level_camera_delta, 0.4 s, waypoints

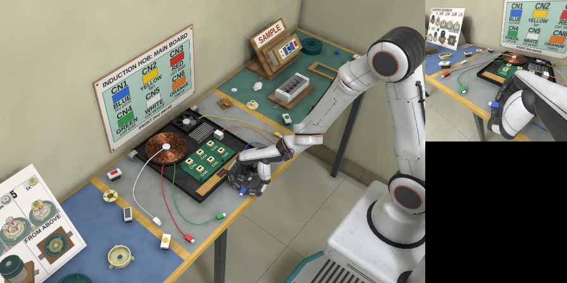R 103 1153 855, -25 86 -44, -87 0 49, 6, tips 25 47 155, 25 88 156, 9 62 106, -14 57 94, -31 55 84. Base. Camera 1153, 0 73 69, 100 0 0

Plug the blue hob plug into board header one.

R500501499500500500494t500504500i500496500m500501500r499500500l500500500 B500500500
